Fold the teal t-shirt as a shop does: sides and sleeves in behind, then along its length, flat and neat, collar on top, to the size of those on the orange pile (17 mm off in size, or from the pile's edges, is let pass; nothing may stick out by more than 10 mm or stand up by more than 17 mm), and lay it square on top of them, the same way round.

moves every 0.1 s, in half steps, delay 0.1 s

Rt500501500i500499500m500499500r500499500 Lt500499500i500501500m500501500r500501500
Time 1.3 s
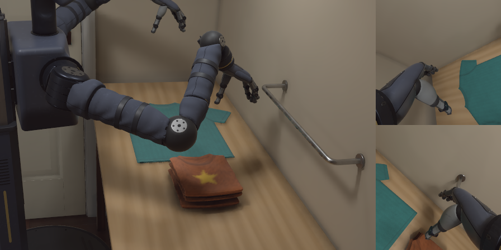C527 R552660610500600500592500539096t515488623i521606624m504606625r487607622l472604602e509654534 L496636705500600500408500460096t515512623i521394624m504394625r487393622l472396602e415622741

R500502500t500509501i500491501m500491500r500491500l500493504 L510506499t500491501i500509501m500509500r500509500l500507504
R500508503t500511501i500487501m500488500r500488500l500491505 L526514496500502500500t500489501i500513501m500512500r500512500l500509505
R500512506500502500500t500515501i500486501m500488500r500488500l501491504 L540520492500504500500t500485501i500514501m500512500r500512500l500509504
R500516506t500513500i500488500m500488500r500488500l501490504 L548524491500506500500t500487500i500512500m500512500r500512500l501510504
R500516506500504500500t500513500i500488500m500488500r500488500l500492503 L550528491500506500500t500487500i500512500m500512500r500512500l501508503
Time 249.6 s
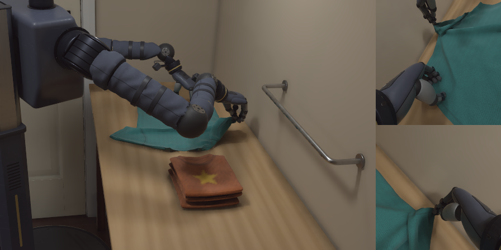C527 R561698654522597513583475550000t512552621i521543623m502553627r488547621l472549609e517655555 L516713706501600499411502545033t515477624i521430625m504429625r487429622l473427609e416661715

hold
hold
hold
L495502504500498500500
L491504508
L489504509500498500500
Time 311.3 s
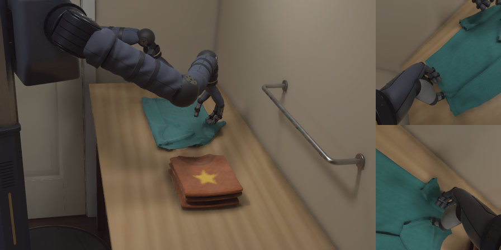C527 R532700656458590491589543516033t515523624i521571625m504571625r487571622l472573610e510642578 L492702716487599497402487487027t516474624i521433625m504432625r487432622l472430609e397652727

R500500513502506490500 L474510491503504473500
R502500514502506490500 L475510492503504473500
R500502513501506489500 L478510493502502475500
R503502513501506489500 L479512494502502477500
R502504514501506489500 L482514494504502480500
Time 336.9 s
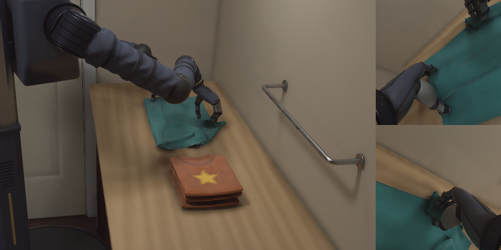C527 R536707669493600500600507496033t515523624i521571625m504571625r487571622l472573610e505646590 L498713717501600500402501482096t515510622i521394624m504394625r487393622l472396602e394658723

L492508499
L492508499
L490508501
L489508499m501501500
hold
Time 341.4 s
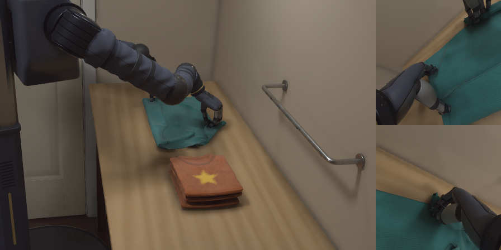C527 R540712669500600500600500492002t515538625i521556625m504553626r488549622l472552610e503648592 L496713717501600500402501482096t516508622i521394624m504393626r487393621l472396602e392658723

Rt500508499i500495500m500494499
Rt500507499i500494500
Rt500504498i500493498m501496498 Lm499500500
Rt501514495m501494497
Rt503532487i498485494m501490495
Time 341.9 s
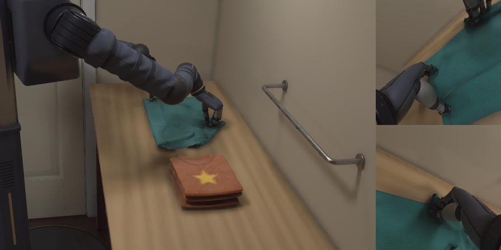C527 R540712669500600500600500492000t515538626i521552626m503550627r488547622l472549609e503648592 L496713717501600500402501482096t516508622i521394624m504394626r487393621l472396602e392658723

Rt506548475i498479489m502486493 Lm500500499
Rt508551470i498476486m502485491
hold
Rt508548471m503485491
Ri497474486
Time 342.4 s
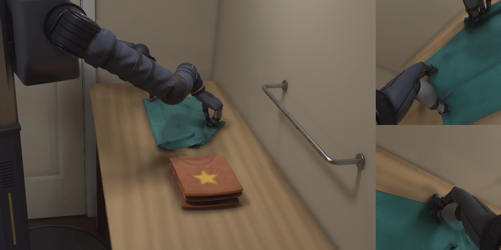C527 R540712669500600500600500492000t515542625i521552626m504549627r488547622l472549609e503648592 L496713717501600500402501482096t516508622i521394624m504393625r487393621l472396602e392658723

hold
Lm500501501
hold
hold
hold
Lt502500500
hold
hold
hold
hold
hold
hold
hold
hold
hold
hold
hold
hold
hold
hold
hold
hold
hold
hold
hold
hold
Lm501501500
hold
hold
Lm500501501
hold
hold
hold
hold
Lm500501500
hold
hold
hold
hold
hold
hold
hold
Lm499501500
hold
hold
hold
Lm500501500
hold
hold
hold
hold
hold
Lm500501501
hold
hold
hold
hold
hold
hold
hold
Lm500501500
hold
hold
Lt501500500
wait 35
R502496499499498498500
R502488499499494498500
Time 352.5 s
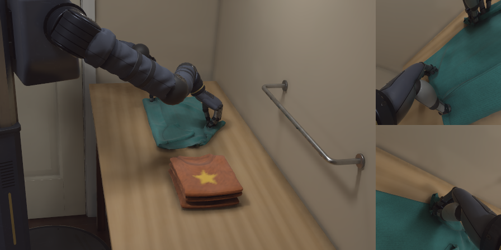C527 R540712669500600500600500492000t516542625i522553626m504550627r488547622l472549609e503648592 L496713717501600500402501482096t516508622i521394624m504394625r487393622l472396602e392658723

R503484497500492497500
R502482496500492497500
R502480496500492497500
R502476496500490497500
R502476493500490497500
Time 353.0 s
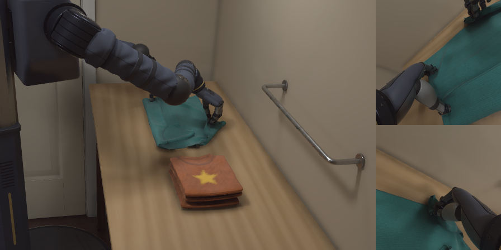C527 R541708668502600500600498498000t516542625i522553626m504550627r488547622l472549609e505647589 L496713717501600500402501482096t516508622i521394624m504394625r487393621l472396602e392658723

R503476492500490497500e516484479
R503476492500488497500
R502476490500488497500
R502478487500488497500
R504478489500488497500
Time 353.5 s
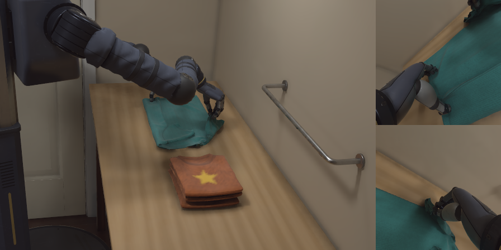C527 R541701666505600501599495509000t516542625i522553626m504550627r488547622l472549609e509643582 L496713717501600500402501482096t516508622i521394624m504394625r487393622l472396602e392658723

R504480489500490497500
R502482487500490497500
R504482486500490497500
R502484487500490497500
R502486487500490497500
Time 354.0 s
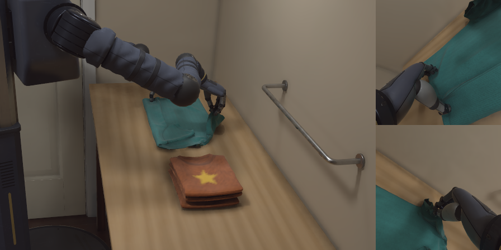C527 R542695662508600502598492518000t516543625i522553626m504550627r488547622l472549609e511641576 L496713717501600500402501482096t516508622i521394624m504394625r487393622l472396602e392658723

R502488487500492497500
R501490489500492497500
R502494490500494500500
R502498496500496500500
R502498499
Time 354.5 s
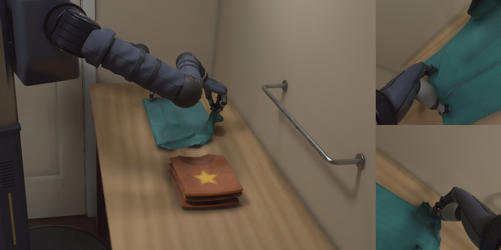C527 R543692659510599503596490526000t515543625i522553626m504550627r488547622l472549609e512639570 L496713717501600500402501482096t516508622i521394624m504394625r487393622l472396602e392658723

R500500500
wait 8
Lm500500501
hold
hold
hold
hold
hold
Lm500500499
hold
hold
hold
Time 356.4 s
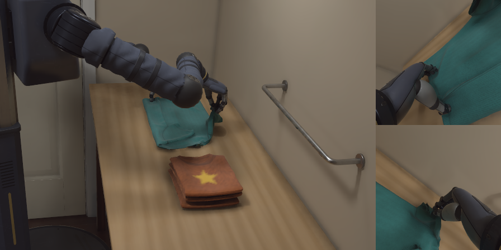C527 R543692659510599503596489526000t515543625i522553626m504550627r488547622l472549609e512639570 L496713717501600500402501482096t516508622i521394624m504394625r487393622l472396602e392658723

hold
hold
hold
Lm500501501
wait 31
Lm500500499
hold
hold
hold
Lm500501501
hold
hold
hold
hold
hold
hold
hold
hold
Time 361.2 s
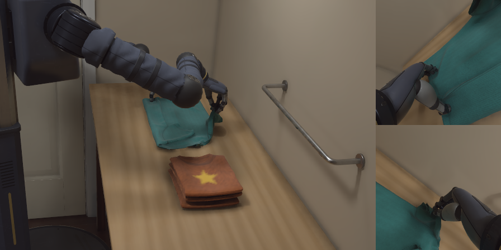C527 R543692659510599503596489526000t515543625i522553626m504550627r488547622l472549609e512639570 L496713717501600500402501482096t516508622i521394624m504394626r487393621l472396602e392658723

Lm500501501
hold
hold
hold
hold
hold
hold
hold
hold
hold
hold
hold
hold
hold
Lm500500499
hold
hold
hold
hold
Lm500500501
hold
Lm500501501
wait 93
Lt501500500
hold
hold
hold
hold
hold
hold
hold
hold
hold
hold
hold
hold
L500496500
L497492500
L498488501
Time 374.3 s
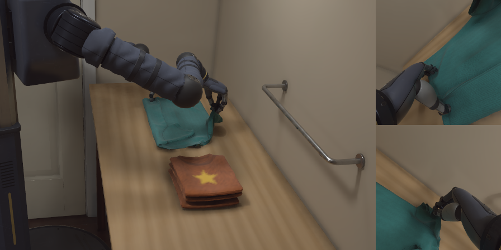C527 R543692659510599503596489526000t515543625i522553626m504550627r488547622l472549609e512639570 L496713717501600500402501482096t516508622i521394624m504394625r487393622l472396602e392658723

L498484501t499503501
L500486500
Lt499503501m500499500
Lt499501500
hold
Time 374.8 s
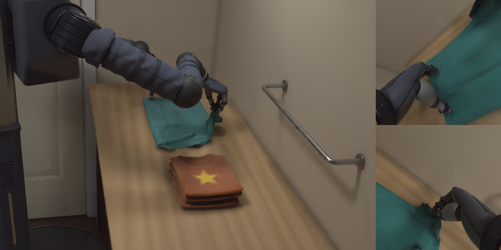C527 R543692659510599503596489526000t515543625i522553626m504550627r488547622l472549609e512639570 L495710717501600500402501482096t516512623i521394624m504394626r487393622l472396602e392657724

Lt500496501i500508501m500504499r500504500l500502501
R504500499500502500500 L504496502t500488501i500516501m500512499r500512500l500508504
R510500497 L510492502t500486501i500515501m500512500r500512500l500508504
R514502498500504497500 L513490502t500488501i500512500m500513500r500512500
R516502497500504497500 L514488504i500512500m500513500r500512500l500506503
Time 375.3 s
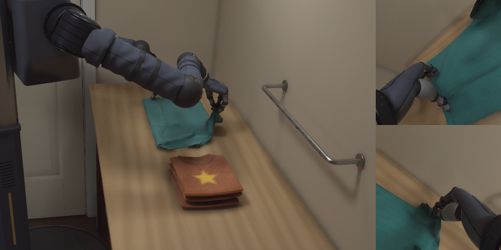C527 R544692659510599503596490526000t515543625i522553626m504550627r488547622l472549609e512639570 L496709717501600500402501482083t515504624i521408625m504403625r487403622l472402606e393657724

R516502497500506500500 L515488505i500512500m500512500r500512500l500512503
R519502497500506500500 L518488506500502500500t500499498i500512500m500512500r500512500l500519502
R520504499500506497500 L519488507t500493499i500512500m500512500r500512500l500514501
R520504499500506497500 L521490506t500491499i500505500m500512500r500512500l500511500
R519504497502506499500 L522490507t500490500i500505500m500510500r500510500l500505500
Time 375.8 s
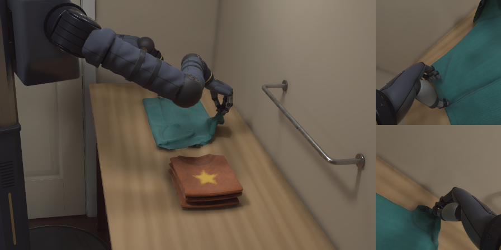C527 R549693658512599502597488520000t515543625i522553626m504550627r488547622l472549609e512639571 L501706719501600500401501483055t515494625i521426625m504422625r487421622l472422609e397655724

R520506496502506499500 L524490506t500488500i500503500m500505500r500505500l500505500
R520508496500506497500 L524492506502502499500t500488500m500503500r500503500l500503500
R520508499500508497500 L526494506t500499500m500501500
R520508499500508497500 L526496509t500491498i500506498m500504499
R519508497500506497500 L526498509t499497500i500500499m500500501l500501500
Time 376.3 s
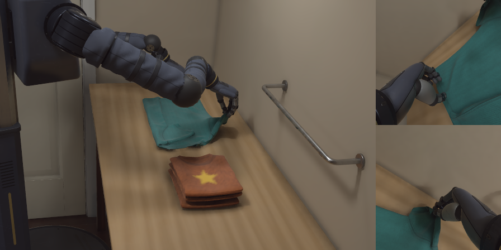C527 R554695657514599502598486514000t516543625i522553626m504550627r488547622l472549609e512640573 L507704720501600500401501484032t516479624i521432625m504432625r487431622l472428609e403654723

R519510497499506498500 L528500508499500498500t500491499i500503500m500501500
R517510498500508500500 L529500506t501484497i500506499m500503499
R517510498502508499500 L531500508t500498500i500499501m500500499
R517510498500506497500 L528504508502502499500t500504501i500496501m500498500
R516510500500506497500 L526506506t499509502
